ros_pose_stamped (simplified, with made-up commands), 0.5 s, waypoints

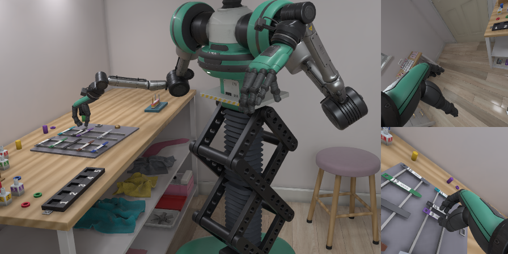R 365 -591 64, 1 -3 -100, 51 -86 3, 17, tips 15 31 125, 23 62 126, 6 63 125, -10 40 66, -21 39 59. L 322 404 333, 0 0 -100, -100 0 0, 96, tips 15 12 123, 21 -106 124, 4 -106 125, -13 -107 122, -28 -104 102. Base. Camera 1012 1027 576, -58 -75 -31, -79 62 -4
right_pose: {position: {x: 0.3645, y: -0.5915, z: 0.0641}, orientation: {x: 0.964, y: 0.264, z: 0.002, w: 0.017}}
right_gripper: {position: 0.0169}
right_thumb: {thumb_x: 0.0146, thumb_y: 0.0309, thumb_z: 0.1245}
right_index: {index_x: 0.0233, index_y: 0.0623, index_z: 0.1256}
right_middle: {middle_x: 0.0062, middle_y: 0.0631, middle_z: 0.1253}
right_ring: {ring_x: -0.0101, ring_y: 0.0402, ring_z: 0.0658}
right_little: {little_x: -0.0211, little_y: 0.0386, little_z: 0.0594}
left_pose: {position: {x: 0.3222, y: 0.4040, z: 0.3327}, orientation: {x: 0.707, y: -0.708, z: 0.000, w: 0.002}}
left_gripper: {position: 0.0960}
left_thumb: {thumb_x: 0.0150, thumb_y: 0.0120, thumb_z: 0.1231}
left_index: {index_x: 0.0211, index_y: -0.1057, index_z: 0.1242}
left_middle: {middle_x: 0.0040, middle_y: -0.1062, middle_z: 0.1253}
left_ring: {ring_x: -0.0126, ring_y: -0.1069, ring_z: 0.1215}
left_little: {little_x: -0.0282, little_y: -0.1044, little_z: 0.1022}
base: {forward: 0.0000, left: 0.0000, turn_left: 0.000}

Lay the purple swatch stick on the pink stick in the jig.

right_pose: {position: {x: 0.3689, y: -0.5893, z: 0.0257}, orientation: {x: 0.964, y: 0.265, z: 0.003, w: 0.017}}
right_gripper: {position: 0.0170}
right_thumb: {thumb_x: 0.0145, thumb_y: 0.0310, thumb_z: 0.1245}
right_index: {index_x: 0.0233, index_y: 0.0622, index_z: 0.1256}
right_ring: {ring_x: -0.0102, ring_y: 0.0401, ring_z: 0.0657}
right_little: {little_x: -0.0207, little_y: 0.0387, little_z: 0.0595}
left_pose: {position: {x: 0.3216, y: 0.4041, z: 0.3329}, orientation: {x: 0.707, y: -0.708, z: 0.000, w: 0.001}}
base: {forward: 0.0002, left: 0.0000, turn_left: 0.000}
